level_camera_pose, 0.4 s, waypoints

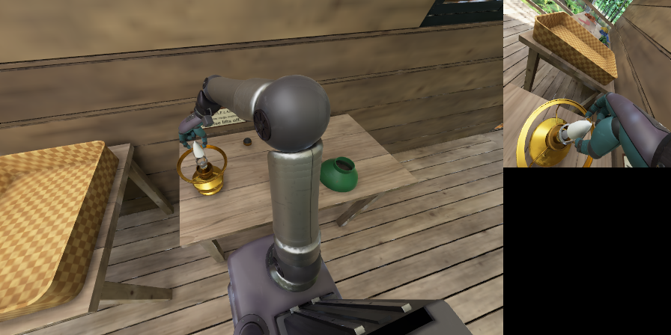R -215 457 464, 0 100 0, -100 0 -10, 28, tips 15 16 124, 15 74 125, 6 44 66, -10 41 59, -22 40 53. Base. Head -17 52. Camera 729, 0 79 62, 100 0 0
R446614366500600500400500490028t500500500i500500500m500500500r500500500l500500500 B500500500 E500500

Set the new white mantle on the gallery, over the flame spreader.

R446620366500600500400500490013t499506499i501494499l501500501 B501500500
